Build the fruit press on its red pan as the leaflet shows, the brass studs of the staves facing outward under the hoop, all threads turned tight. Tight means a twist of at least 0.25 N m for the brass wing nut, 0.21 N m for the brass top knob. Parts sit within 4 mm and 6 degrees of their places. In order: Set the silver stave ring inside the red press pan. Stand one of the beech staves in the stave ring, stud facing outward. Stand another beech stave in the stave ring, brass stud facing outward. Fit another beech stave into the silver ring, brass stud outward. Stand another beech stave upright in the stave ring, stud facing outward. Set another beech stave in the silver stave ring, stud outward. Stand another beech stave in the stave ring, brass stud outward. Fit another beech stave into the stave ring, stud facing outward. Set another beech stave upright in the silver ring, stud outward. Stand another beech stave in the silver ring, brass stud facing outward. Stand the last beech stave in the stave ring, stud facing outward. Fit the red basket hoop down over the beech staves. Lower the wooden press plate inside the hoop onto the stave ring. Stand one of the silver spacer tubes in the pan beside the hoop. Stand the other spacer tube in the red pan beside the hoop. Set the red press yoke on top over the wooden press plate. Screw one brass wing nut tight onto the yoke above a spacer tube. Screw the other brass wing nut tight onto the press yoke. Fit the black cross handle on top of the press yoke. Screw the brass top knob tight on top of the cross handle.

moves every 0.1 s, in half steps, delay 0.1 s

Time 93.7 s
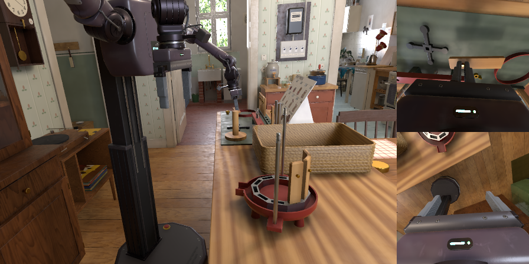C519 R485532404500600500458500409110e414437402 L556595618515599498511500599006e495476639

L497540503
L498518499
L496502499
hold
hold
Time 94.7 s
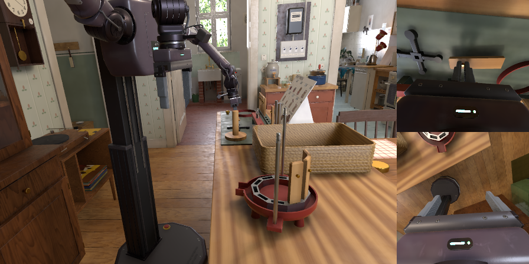C519 R485532404500600500458500409110e414437402 L556603619515599498511500599006e499477638

hold
L498508499
L498516499
L498518499
L498516499
L498514499
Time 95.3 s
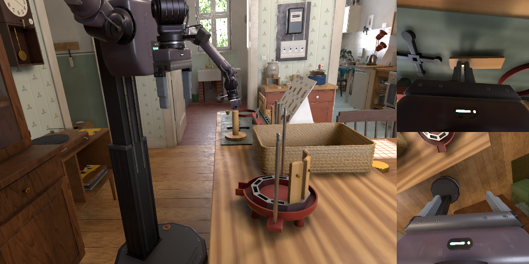C519 R485532404500600500458500409110e414437402 L556606619515599498511500599006e502478637

L497510501
hold
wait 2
L496502499500500500540
L496502499500500500540
L496502499500500500540
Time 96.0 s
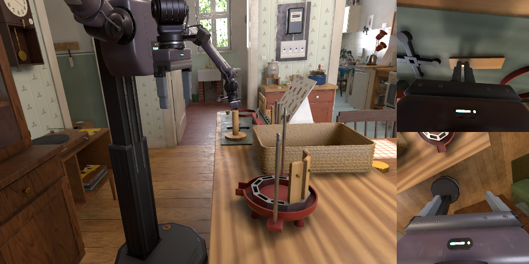C519 R485532404500600500458500409110e414437402 L556609619516599498511500599006e504479636

L496502499500500500540
L498500499500500500540
hold
hold
hold
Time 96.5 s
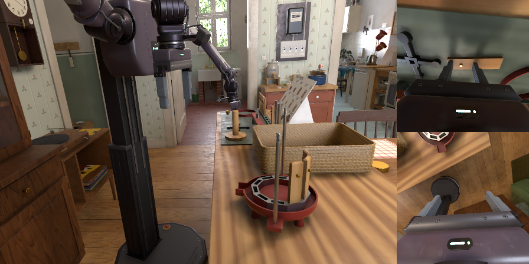C519 R485532404500600500458500409110e414437402 L556609619515599498511500599046e504479636

hold
hold
L498496499
L498484499
L500468500501502498500
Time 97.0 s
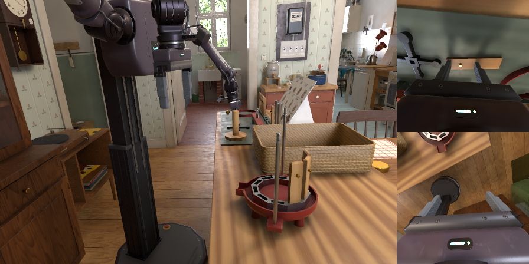C519 R485532404500600500458500409110e414437402 L556608619515599498511500599055e504479636

L508464503506512500500
L518468502513526505500
L540466501523544508500
L554458502532560511500
L551454501536572517500
